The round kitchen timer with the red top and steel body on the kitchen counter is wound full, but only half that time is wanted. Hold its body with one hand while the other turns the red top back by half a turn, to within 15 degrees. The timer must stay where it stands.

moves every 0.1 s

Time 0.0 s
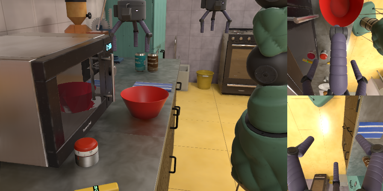C521 R574531523500600500407500464102e646455476 L490536444500600500593500536102e551447387

R502499499500500500484 L502498499500500500467
R499498497500501501500 L501498498500499500500
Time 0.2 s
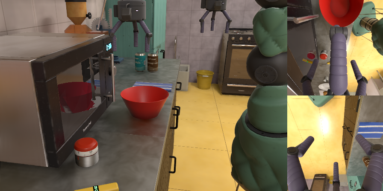C521 R574531523500600500407500464102e646455476 L490536444500600500593500536102e551447387

R496498492499503502500 L500498496500496500500
R488499483497507504500 L498499492500491501500
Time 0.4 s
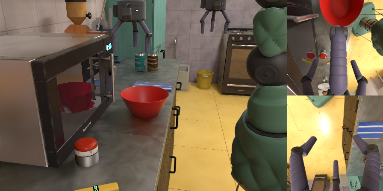C521 R573531522499600499406499465086e646454476 L490536443500600500592500539100e551447387

R480500473494511506500 L496499487501486501500
R471502462491516508500 L493501481501480501500
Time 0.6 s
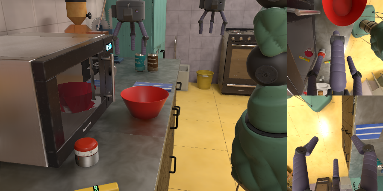C521 R569531517495600496404495472086e646454475 L489536441500600500589500547070e552447386

R463504453489520509500 L491502477501475501500
R457507445486523510500 L490504474501471501500
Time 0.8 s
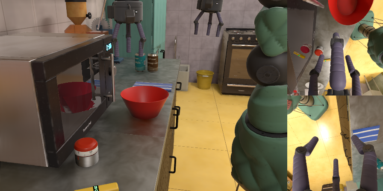C521 R562532509489599490402488484086e645454474 L487537437499600501581500559069e553447386

R453510439484525510500 L490506472501468502500
R451512436482526510500 L489508471502466502500
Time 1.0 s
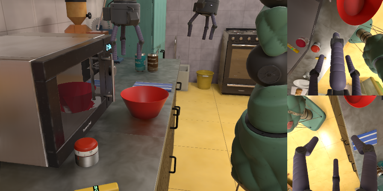C521 R554534499482597484402482500086e643454472 L485538433498600501568500573069e554447385

R450515434480527510500 L489509471502465502500
R450517434479526509500 L488511471502465501500
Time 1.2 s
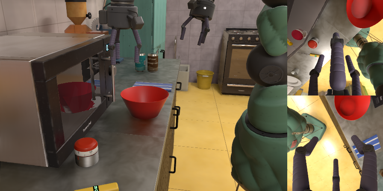C521 R545537488474594476404478518086e640454471 L483540428497600502551500586069e555447385

R450519435478526508500 L489512471502465501500
R450520436477525507500 L489514472502465501500
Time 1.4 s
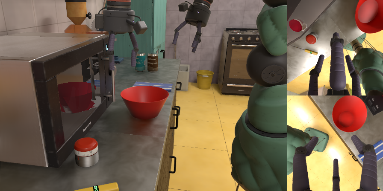C521 R537540477466589469409477534086e636455469 L480543423496600503533498594069e555447386

R451522436475525507500 L490515473502465501500
R451523436474524506500 L490516473503465501500
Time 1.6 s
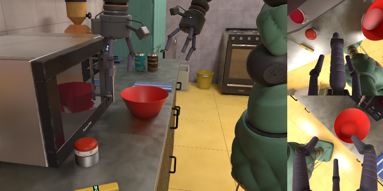C521 R528544466458583462416480550086e632457468 L478545419495600503513497599069e555447386

R452525437473523505500 L490517474503464501500
R452526437472522503500 L490518474503464501500
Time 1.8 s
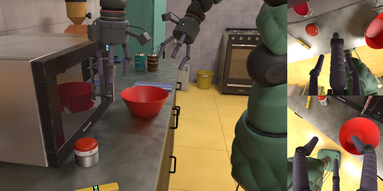C521 R520548456451575456424487563086e626459467 L476549414494600504491495600069e554447387

R452528438472521503500 L491519475503465501500
R452529440471520502500 L491520476503465500500
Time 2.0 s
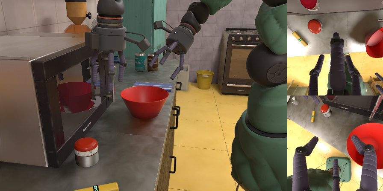C521 R511553445445567451432498573086e619463465 L475552410493600505471493596069e553447388

R452531441470518501500 L491521476504465500500
R452532442469517501500 L491522478504465500500
